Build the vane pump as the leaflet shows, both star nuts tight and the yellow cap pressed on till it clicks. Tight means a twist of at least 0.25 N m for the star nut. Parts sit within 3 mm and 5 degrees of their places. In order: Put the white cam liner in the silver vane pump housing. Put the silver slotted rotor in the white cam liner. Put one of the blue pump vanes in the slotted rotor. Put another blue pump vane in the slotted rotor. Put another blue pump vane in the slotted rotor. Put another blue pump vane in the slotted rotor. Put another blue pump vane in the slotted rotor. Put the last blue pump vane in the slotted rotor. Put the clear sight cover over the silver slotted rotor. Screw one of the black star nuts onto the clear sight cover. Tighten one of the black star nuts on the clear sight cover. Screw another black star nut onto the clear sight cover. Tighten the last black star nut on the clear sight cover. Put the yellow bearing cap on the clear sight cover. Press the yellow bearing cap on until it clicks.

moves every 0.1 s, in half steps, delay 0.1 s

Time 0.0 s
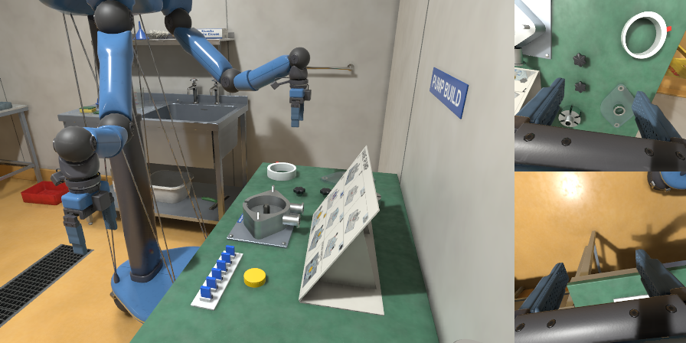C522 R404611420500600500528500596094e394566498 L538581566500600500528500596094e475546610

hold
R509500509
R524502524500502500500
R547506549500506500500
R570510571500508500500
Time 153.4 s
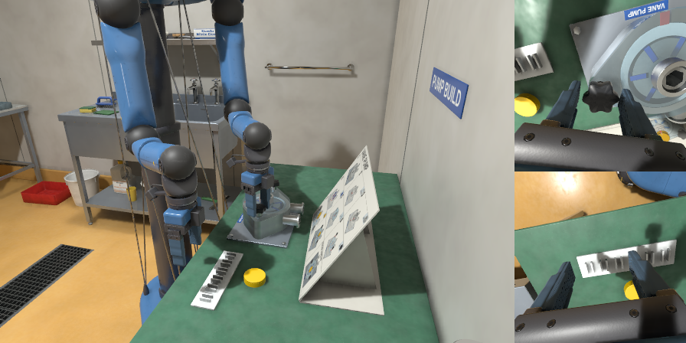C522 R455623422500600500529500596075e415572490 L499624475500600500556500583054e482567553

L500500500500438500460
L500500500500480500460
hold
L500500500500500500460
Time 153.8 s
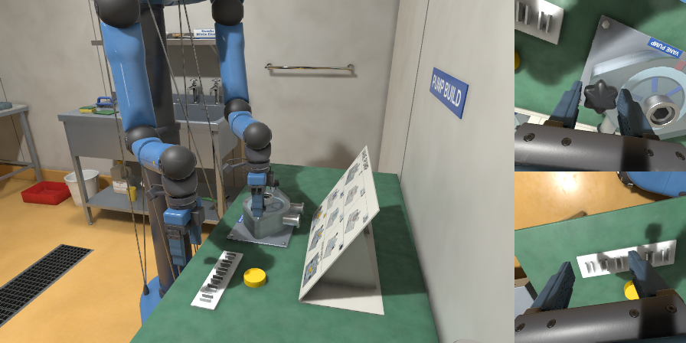C522 R455623422500600500529500596075e415572490 L499624475500600500511500599043e482567553

L500500500500500500490
L500500500500508500490
L500500500500548500490
L500500500500590500500
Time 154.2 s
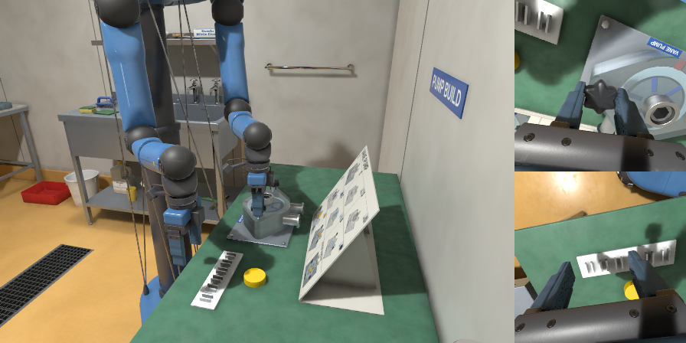C522 R455623422500600500529500596075e415572490 L499624475500600500513500599041e482567553

L500500500500606500500
L500500500500610500500
L500500500500610500500
L500500500500610500500
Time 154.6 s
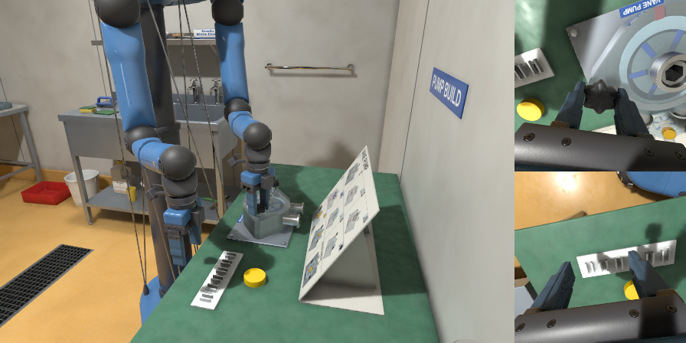C522 R455623422500600500529500596075e415572490 L499624475500600500578500563041e482567553

L500500500500612500500
L500500500500612500500
L500500500500612500500
L500500500500612500500
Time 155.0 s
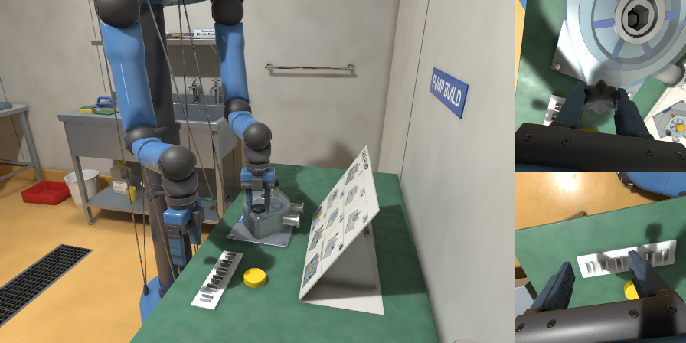C522 R455623422500600500529500596075e415572490 L499624475500600500599500483041e482567553

L500500500500610500500
L500500500500610500500
L500500500500612500500
L500500500500612500500
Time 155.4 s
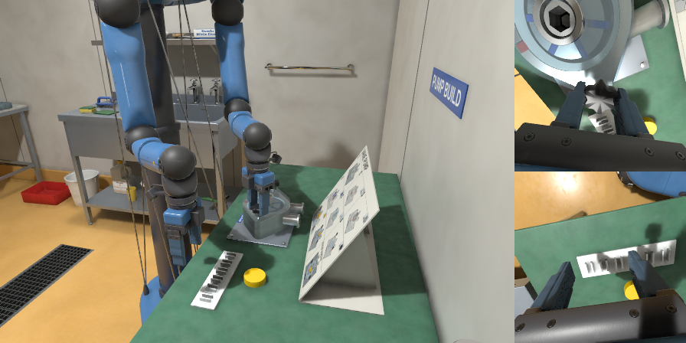C522 R455623422500600500528500596075e415572490 L499624475500600500552500415041e482567553

L500500500500610500500
L500500500500610500500
L500500500500612500500
L500500500500606500500
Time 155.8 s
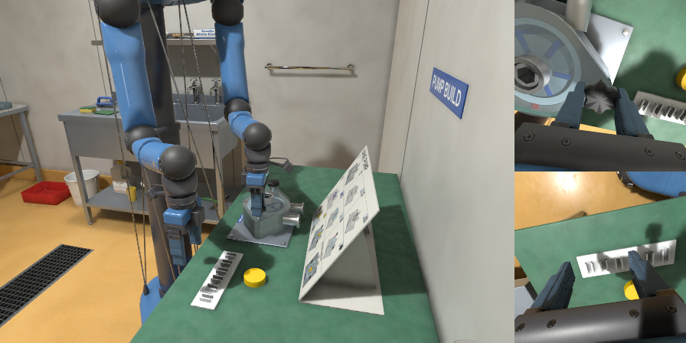C522 R455623422500600500528500596075e415572490 L499624475500600500471500404041e482567553

L500500500500570500500
L500500500500532500500
hold
hold
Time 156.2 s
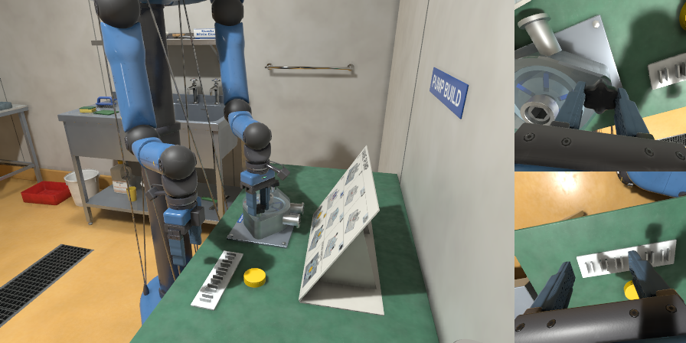C522 R455623422500600500528500596075e415572490 L499625475500600500426500433041e482567553

L500500500500504500513
hold
hold
hold
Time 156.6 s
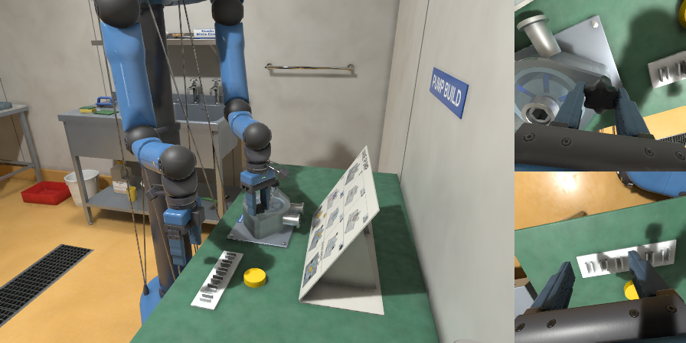C522 R455623422500600500529500596075e415572490 L499625475500600500425500434050e482567553

R503500500 L500496500
R516504504 L500482500
R534510504 L500468503500498500540
R561522508 L502468513500492500500
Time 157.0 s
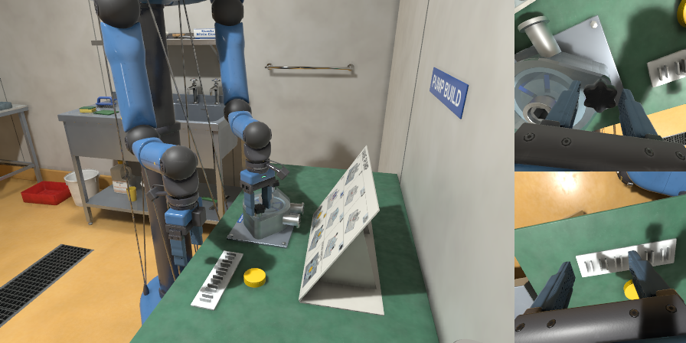C522 R457623422500600500529500596075e415572490 L499623475500600500424500435054e482567553

R585530511 L504474531500480500500
R601536514 L508478565500456500500
R605540516 L514480594500432500500
R600542516 L514486608500412500500
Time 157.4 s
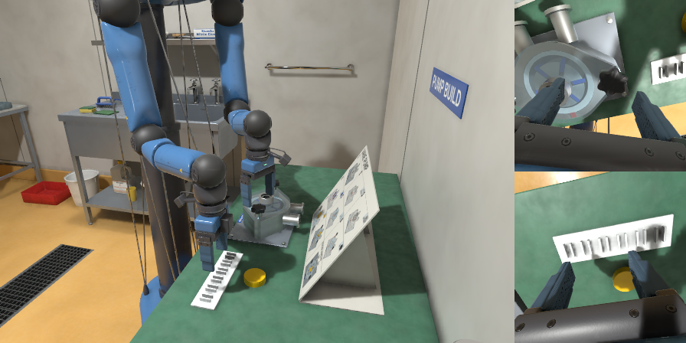C522 R474630424500600500529500596075e423570485 L499617483500600500438500422094e481569560

R588540514 L511490611500400500500
R561534508 L513494607501396501500
R534526504 L512496601501394501500
R514514502 L510500599500396500500
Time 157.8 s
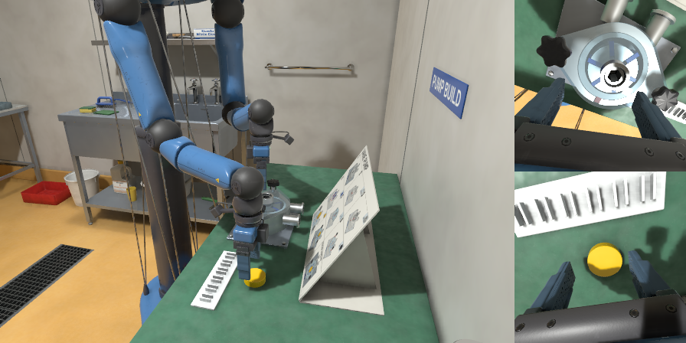C522 R493639427500600500528500596075e434566479 L503614506500600499505499400094e477573580

L510504599501396499500
L511508603503396500500
L513512607501398501500
L513520604500410500500
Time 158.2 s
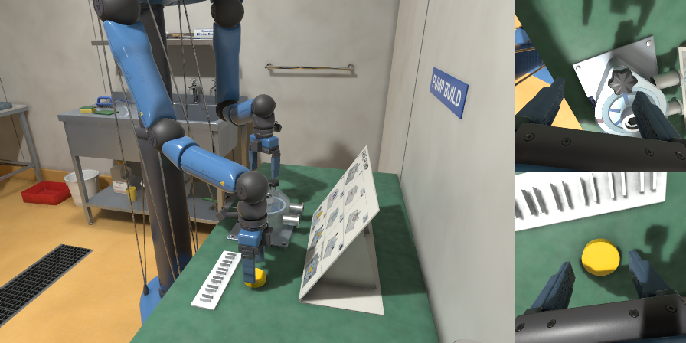C522 R495641427500600500529500596075e436565478 L505615529500600500576500435094e469573598

L512528593500426500500
L507534563501450499500
L503532532501472499500
L503518511503488500500
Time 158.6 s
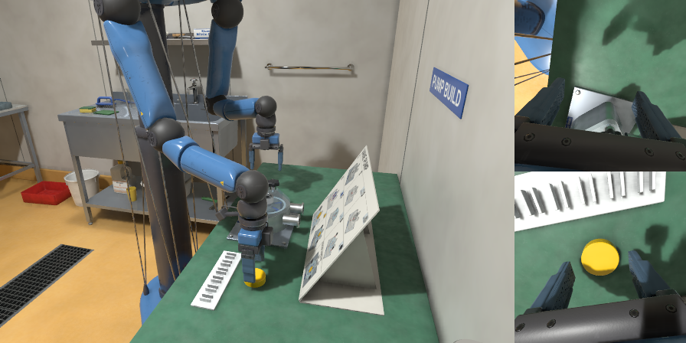C522 R495640427500600500528500596075e436565478 L507620548500600499599500486094e456569610

L501506501
L500500500500500500500
hold
hold
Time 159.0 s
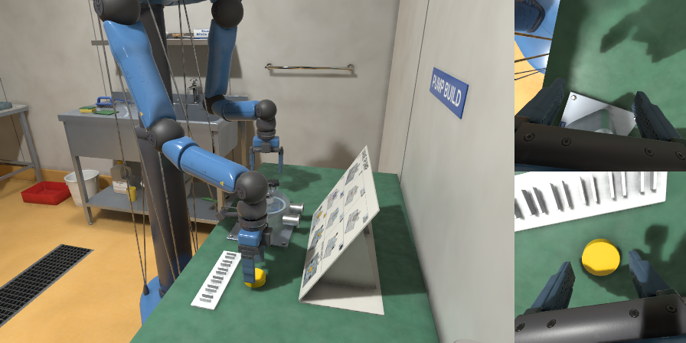C522 R495641427500600500529500596075e436565478 L508623550500600500600500492094e455569610

R499512501
R501526501
R501530501
R500526500499500501460
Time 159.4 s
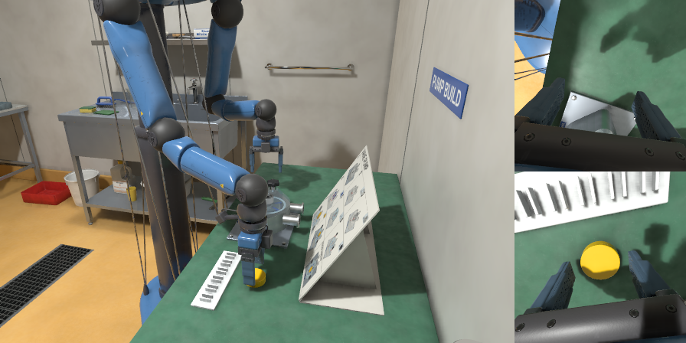C522 R495643427500600500528500596075e436565478 L507623550500600500600500492094e455569610

R500516500499500501460
R500506500500500500460 L500500500
hold
R499500501500500500460
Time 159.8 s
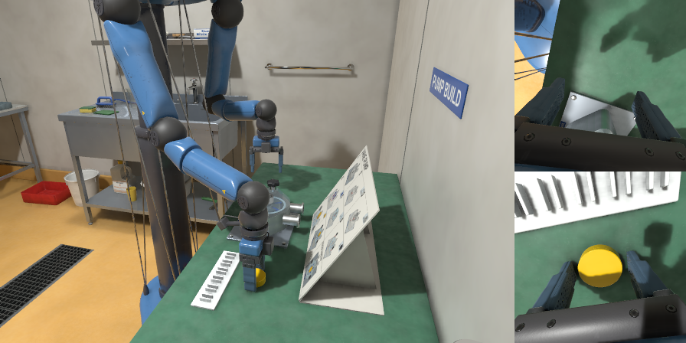C522 R495647427500600500528500596064e438564477 L508623550500600500600500492094e455569610

R500500500500500500490
R500500500500500500490
R500500500500500500490
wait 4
R501480501
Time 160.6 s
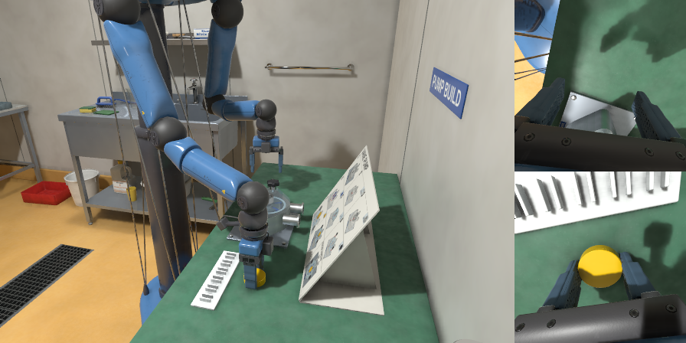C522 R495647427500600500528500596055e438564477 L507623550500600500600500492094e455569610

R502456504
R501428517
R503410535
R508408559
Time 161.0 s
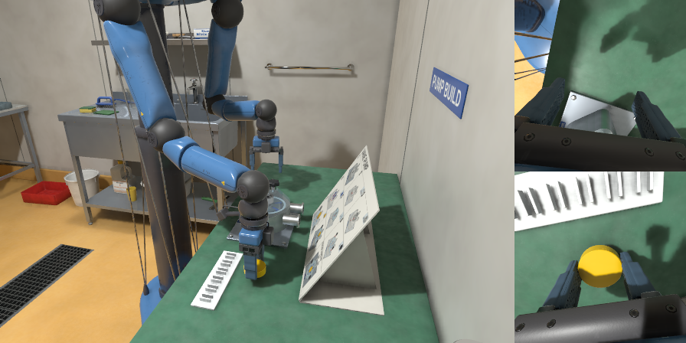C522 R495638429500600500528500596055e435566480 L508623550500600500600500492094e455569610

R513416583
R515434601
R517452614
R518468622
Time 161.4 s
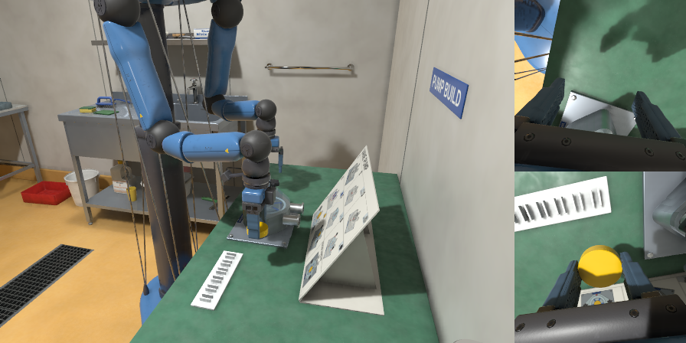C522 R498620446500600499528501596055e431569489 L507623550500600500600500492094e455569610

R519482627
R519494629
R519502627
R517510620
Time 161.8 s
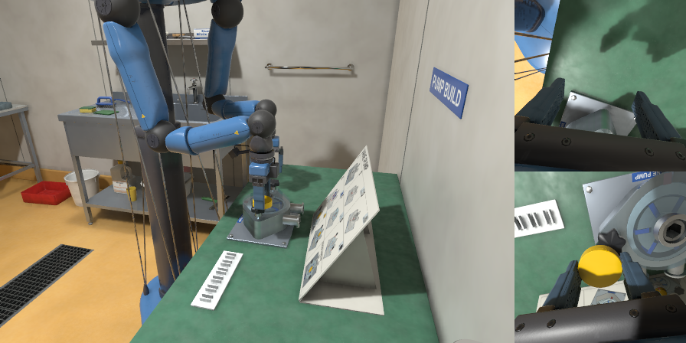C522 R502615473500600499528501596055e427571497 L507623550500600500600500492094e455569610

R516518607
R511522576
R507520545
R504512522
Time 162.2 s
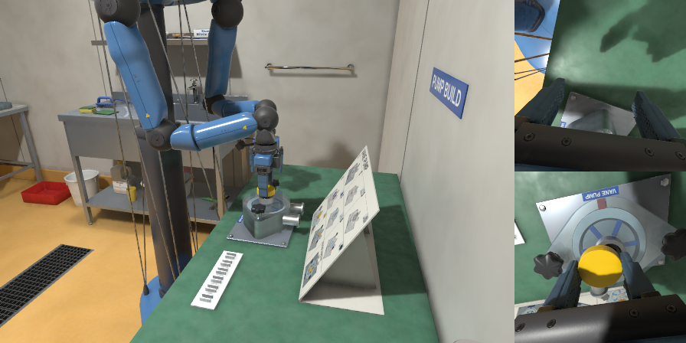C522 R505618495499600499528501596055e426572502 L508623550500600500600500492094e455569610

hold
hold
hold
R500504500
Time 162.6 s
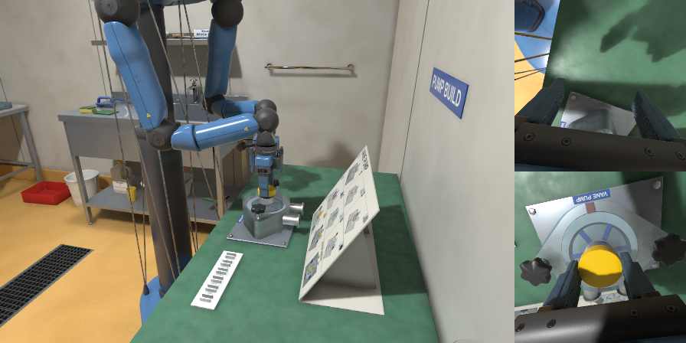C522 R505620498500600500529500596055e427572503 L507623550500600500600500492094e455569610

R499510499
R499512499
R500512500
R500514500
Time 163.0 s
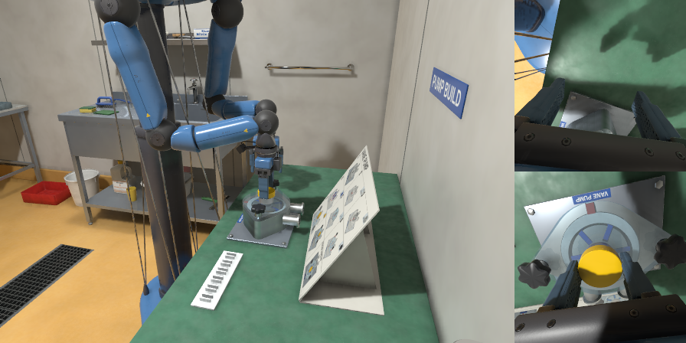C522 R505622498500600500529500596055e426572503 L507623550500600500600500492094e455569610

R500514500
R500512500
hold
R500502500
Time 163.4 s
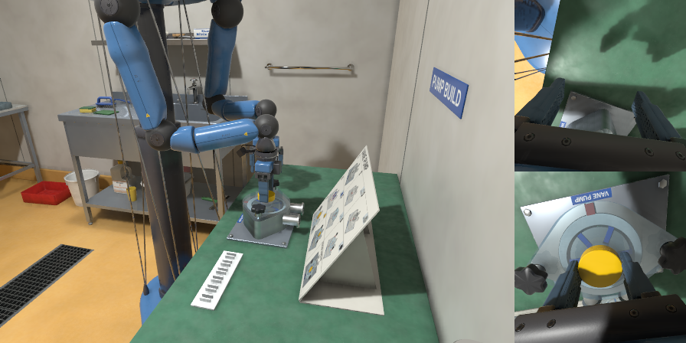C522 R505625498499600500528500596055e426572503 L507623550500600500600500492094e455569610

hold
hold
R500502500500500500513
hold
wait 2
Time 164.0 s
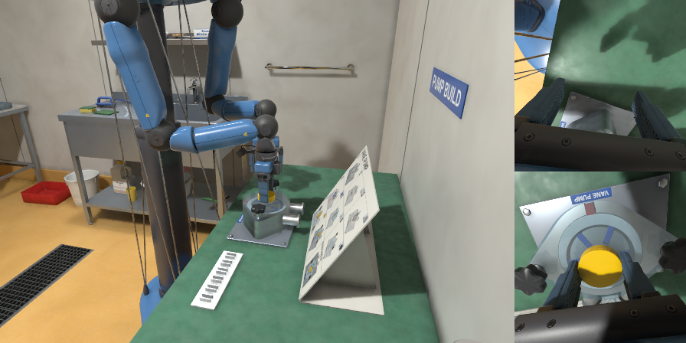C522 R505625498500600500529500596056e426572503 L507623550500600500600500492094e455569610

hold
hold
R500494500
R500484500
